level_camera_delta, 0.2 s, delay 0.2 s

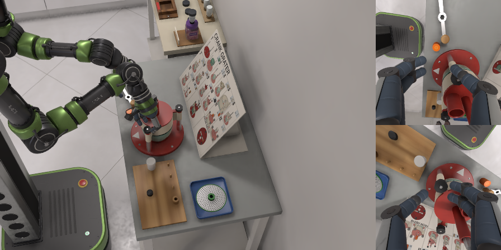R -122 1386 979, 0 100 0, -72 0 69, 36, tips 0 -27 145, 12 28 147, -12 24 146. L -207 1403 1152, 0 100 -1, 97 0 24, 43, tips 0 30 146, 12 -29 147, -12 -29 147. Base. Camera 1570, 1 82 58, 100 -2 0

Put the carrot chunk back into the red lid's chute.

R505498469500464500514t500493500i500505500m500509501 L494590502501498500501t500500500i500500500m500500500 B500500500
